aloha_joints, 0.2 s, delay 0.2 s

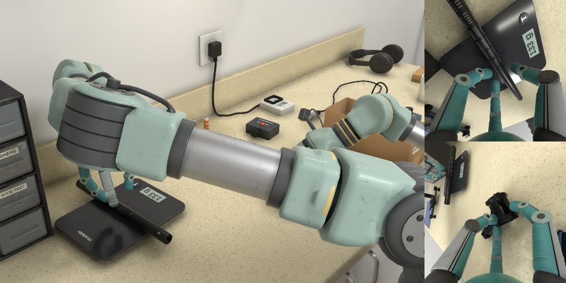R joints 60 -11 -60 73 -130 75 -56, 470 303 947, -4 78 -63, 18 -61 -77, 27, tips 0 0 144, 38 15 149, -18 16 148. L joints -14 105 -3 75 -90 92 -87, 360 648 975, 4 -12 -99, 74 -66 11, 31, tips 0 40 146, 13 -8 147, -14 -8 147. Torso joints 357. Camera -389 438 1514, 87 1 -49, 2 -100 0
[-0.251, 1.836, -0.058, 1.301, -1.576, 1.601, -1.516, 0.22, 0.000, 0.040, 0.146, 0.013, -0.008, 0.147, -0.014, -0.008, 0.147, 1.055, -0.188, -1.048, 1.274, -2.276, 1.310, -0.976, 0.19, 0.000, 0.000, 0.144, 0.038, 0.015, 0.149, -0.018, 0.016, 0.148, 0.357]

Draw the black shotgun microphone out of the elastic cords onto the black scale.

[-0.194, 1.843, -0.099, 1.326, -1.585, 1.618, -1.506, 0.30, 0.000, 0.033, 0.147, 0.028, -0.017, 0.147, -0.028, -0.016, 0.147, 1.054, -0.188, -1.048, 1.271, -2.275, 1.309, -0.978, 0.09, 0.000, 0.007, 0.139, 0.023, 0.010, 0.146, -0.014, 0.013, 0.147, 0.357]
